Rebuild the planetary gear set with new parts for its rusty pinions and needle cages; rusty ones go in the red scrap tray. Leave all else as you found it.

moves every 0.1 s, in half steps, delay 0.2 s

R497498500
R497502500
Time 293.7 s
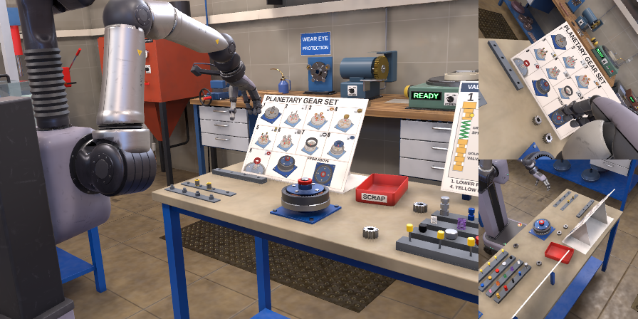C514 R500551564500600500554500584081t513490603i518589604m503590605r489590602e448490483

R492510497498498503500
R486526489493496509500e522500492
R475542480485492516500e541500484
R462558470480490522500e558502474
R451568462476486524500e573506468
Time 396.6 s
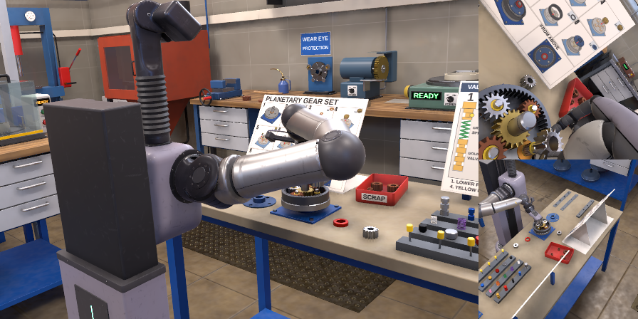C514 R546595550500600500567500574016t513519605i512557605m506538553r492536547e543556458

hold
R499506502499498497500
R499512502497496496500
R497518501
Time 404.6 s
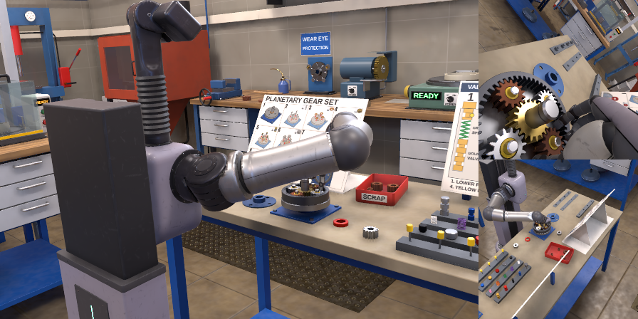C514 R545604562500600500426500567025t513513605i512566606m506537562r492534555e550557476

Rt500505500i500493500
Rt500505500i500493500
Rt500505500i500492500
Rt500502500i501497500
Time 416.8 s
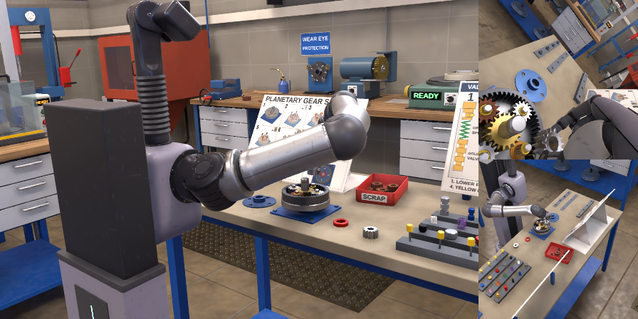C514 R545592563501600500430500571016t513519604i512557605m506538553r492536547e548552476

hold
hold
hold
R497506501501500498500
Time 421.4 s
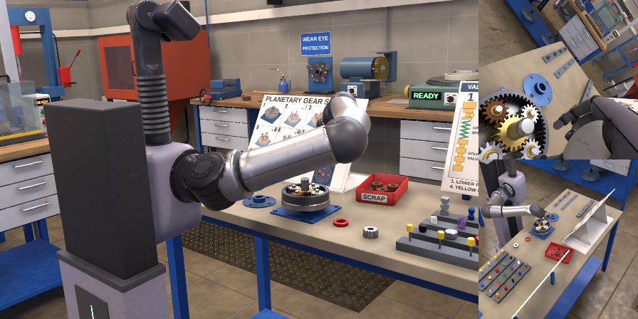C514 R543590560503600502426501567026t513513605i512565606m506537562r492534556e548553474

R456544456514500487500
R472548476509500491500
R487536491506500494500
R495520497
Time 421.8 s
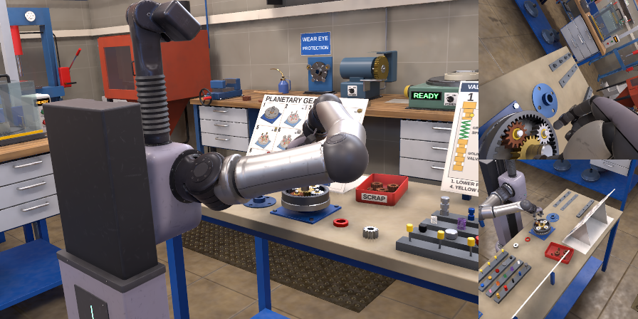C514 R535591550511599512426500567026t513513605i512565606m506537562r492534556e545560460

hold
hold
hold
hold
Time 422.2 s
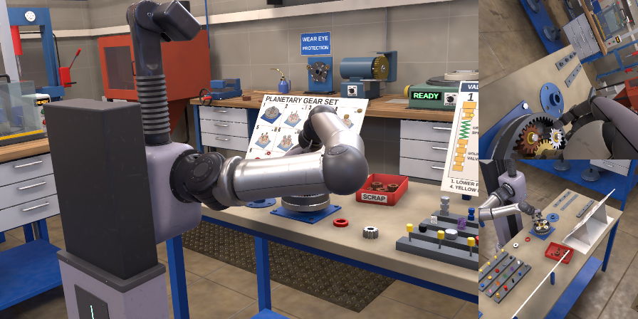C514 R534596549513598514426500567026t513513605i512565606m506537562r492534556e544563457

hold
R499500502
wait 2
R499510502
R498520504
R498530504
R497532501
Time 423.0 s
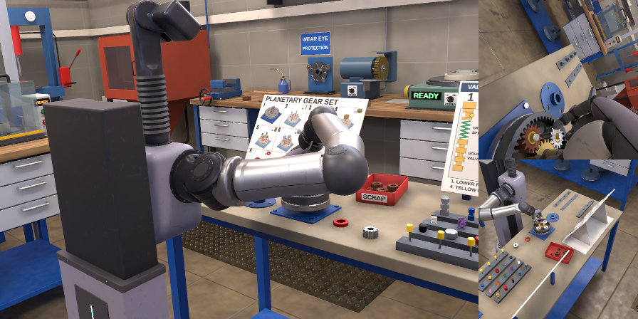C514 R534597549513598514426500567026t513513605i512565606m506537562r492534556e544563457

R497532501
R497528501
R499518502
hold
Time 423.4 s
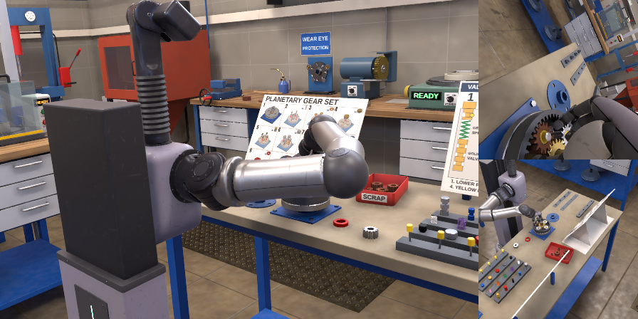C514 R534602549513598514426500567026t513513605i512565606m506537562r492534556e544565456

hold
hold
Rt500505500i501495500
Ri501494500
Rt500505500i500493500
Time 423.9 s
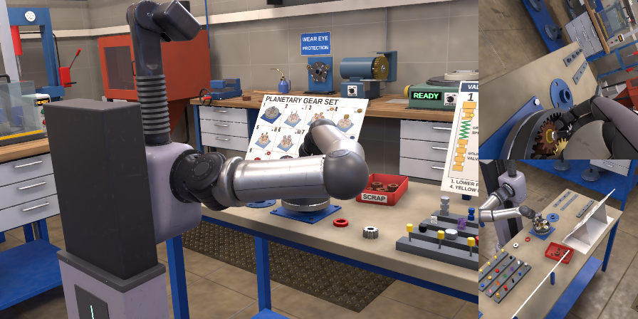C514 R534604549513598514426500567025t513513605i512565606m506537562r492534556e544565456

Rt500505500i500494500
Rt500502500i500498500
Rt500504499i501494498
Rt500509498i501489497m500500498r500500498
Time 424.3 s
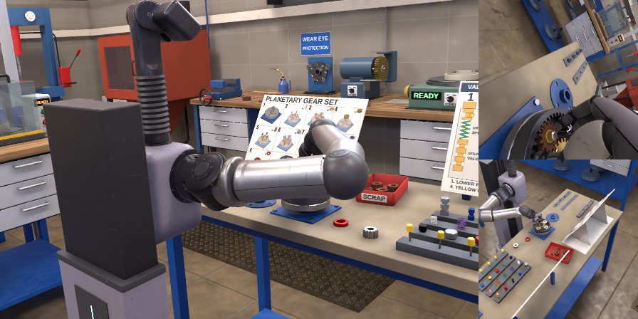C514 R534604549513598514426500567018t513518605i512560606m506537562r492534556e544565456

Rt501513497i502486496m500500497
R497498501r500500497
R499484502496500503500t501513497i502486497m500500497
R499470502494500506500r500500498
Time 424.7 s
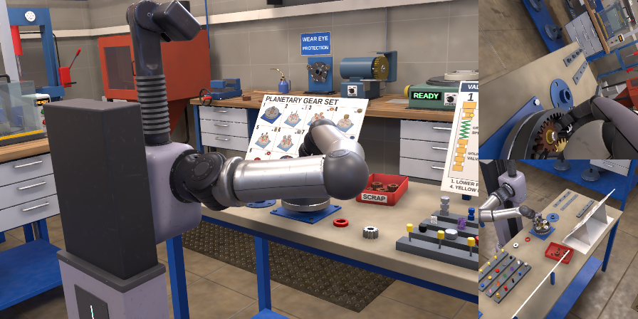C514 R534604549513598514426500567016t513519604i513558605m506537560r492534554e544565456

R501456503491500509500m500500497r500500498
R501450503490500510500
R503446504487500511500t500514497i501486496m500500497r500500498e507478524
R506444506487500511500r500500498
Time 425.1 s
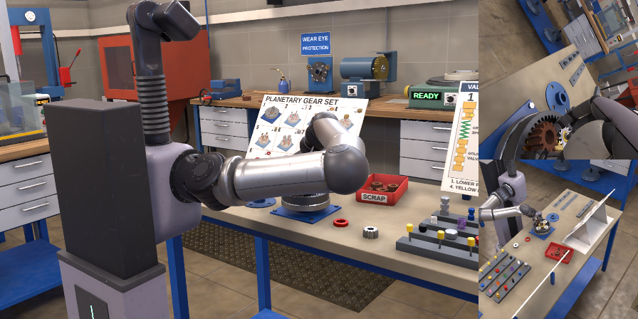C514 R534599549510599510426500567016t513519604i513557606m506537557r492534551e545563458

R526444512487502511500m500500498r500500498
R550446520487506511500m500500498r500501498
R583462531491510509500
R606482539495514504500
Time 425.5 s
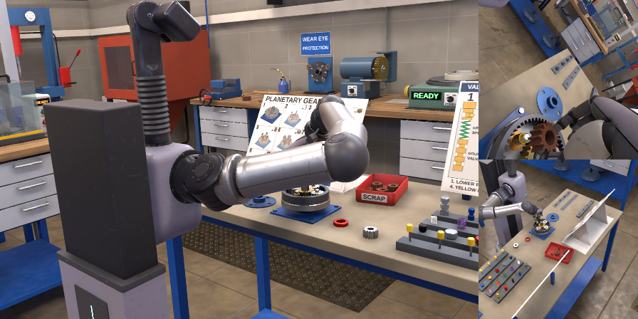C514 R536590550503600503426500568016t512519604i512557605m506537554r492534549e546559462

R622500543499516502500
R627512543501516498500t502514497m500501499r500501499
R627526543501516498500
R623540541499516497500
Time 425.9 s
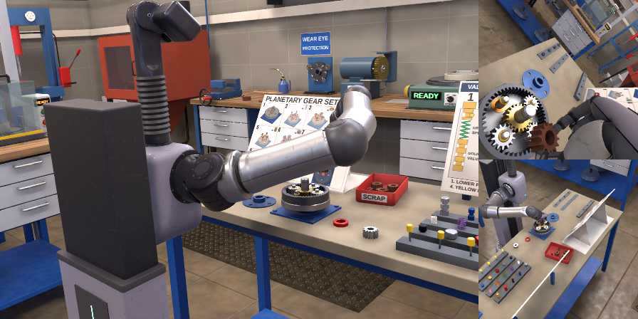C514 R554587557499600500432500573016t512519604i512557605m506537553r492535548e548554472

R620550542499516497500
R617558540499516497500
R602566534501516498500
R581576527501516498500
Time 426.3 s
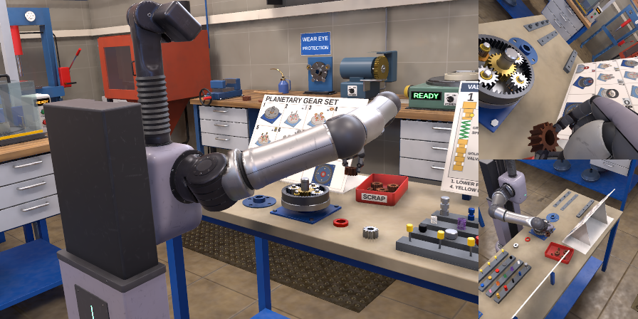C514 R576594564499600499439500579016t513519605i512557605m506538552r492536547e550554485

R550578518
R523574508
R506558501
R500540500501502498500
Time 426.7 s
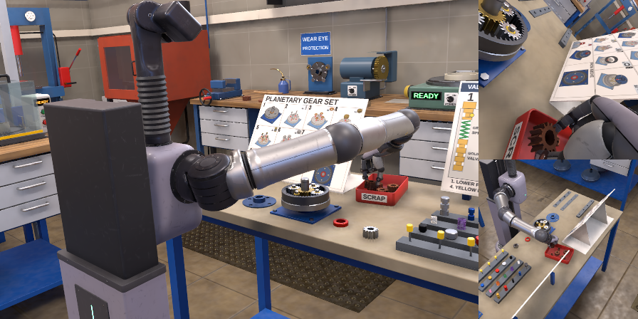C514 R588607569499600500445500584016t513519605i512557605m506538552r492536547e551560499

R498522499
Rt500514497r500501500
hold
hold
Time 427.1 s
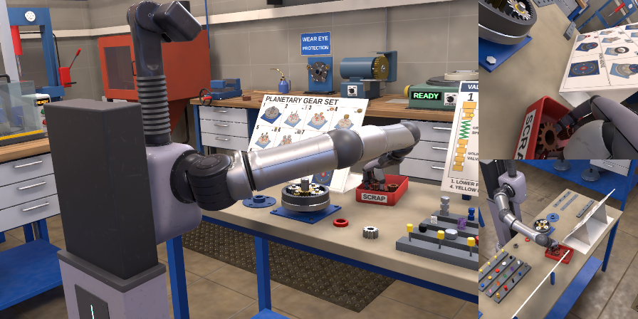C514 R589613569500600500446500584016t513519605i512557605m506538552r492536547e552563499

hold
Rt500507498i501493498
Rt501500500i500499500
R497498501t500498500i500501500
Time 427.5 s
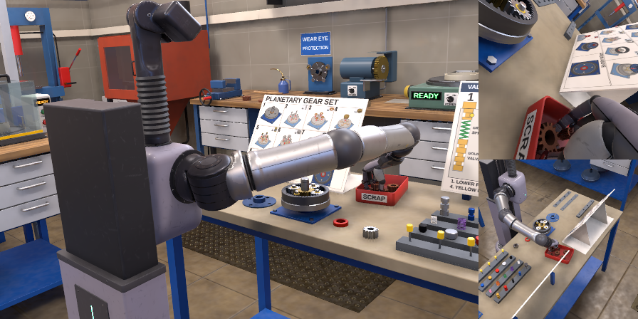C514 R589614569500600500446500584016t512519604i512557605m506538552r492536547e552563499

Rt500497500i500502500
Rt500497500i500503500
Rt500493500i500509500m500499502r500499502
Rt500495500m500498506r500499504
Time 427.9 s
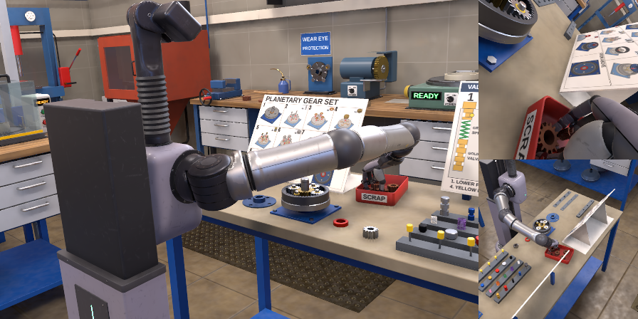C514 R589614569500600500446500584021t513516605i512560606m506538552r492536547e552563499

Rm500499507r500499504
Rm500499506r500499505
Ri501500500m499500504r500499504
Rm499500503r500499504
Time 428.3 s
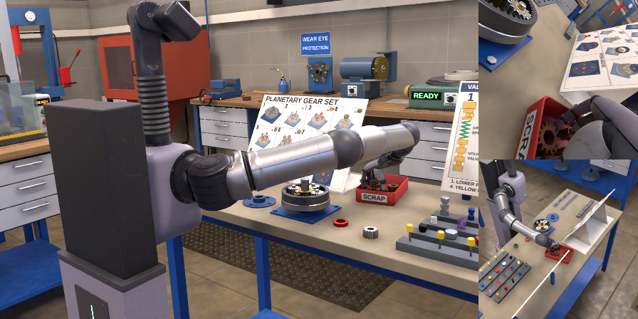C514 R589614569500600500446500584029t513511605i512568606m506536558r492535551e552563499

R498496499
R498486499
R498468499e499494497
R496450498e499488497
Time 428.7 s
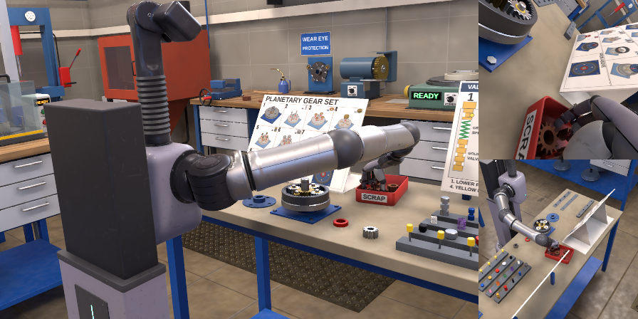C514 R589613569500600500446500584029t513511604i513568606m505536562r492534555e552563499

R497434496
R492430482
R484434457
R475448425498498499500
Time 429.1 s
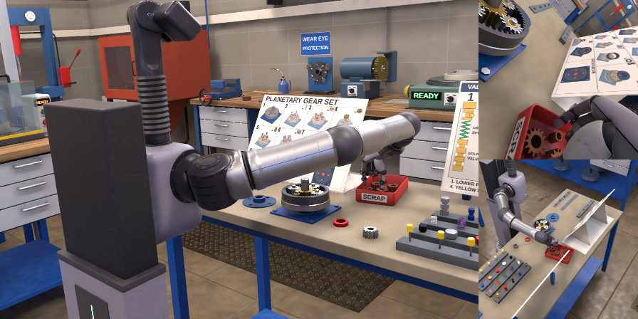C514 R589605568500600500446500584029t513511604i513568606m505536562r492534556e552561499

R468468399500496500500
R462486382500494500500
R458496375
R457498373500494500500
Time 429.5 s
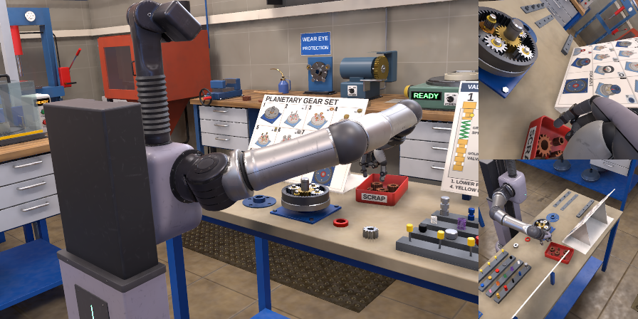C514 R585597555501600500445500584029t513511604i513568606m505536562r492534556e551557486

R457498373
R457500373499494502500
R457500373
R459510378499494502500
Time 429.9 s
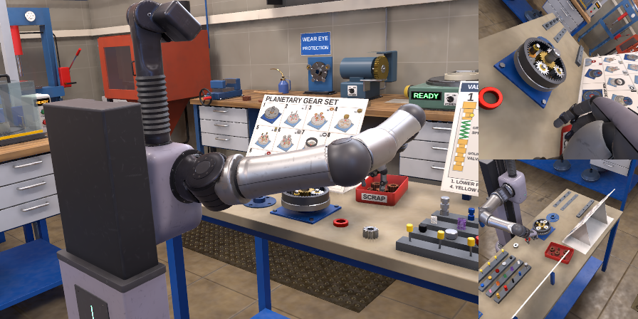C514 R579597534501600501443500582029t513511604i513568606m505536562r492534556e547561464

R464526390
R473542415497494501500
R483550448497496501500
R492542477
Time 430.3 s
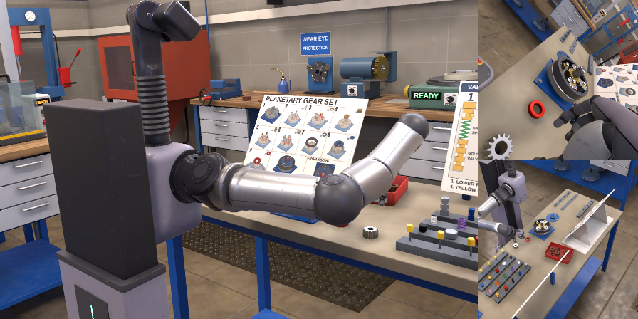C514 R573600513501600501441500580029t513511604i513568606m505536562r492534556e539574448

hold
R498510499
hold
hold
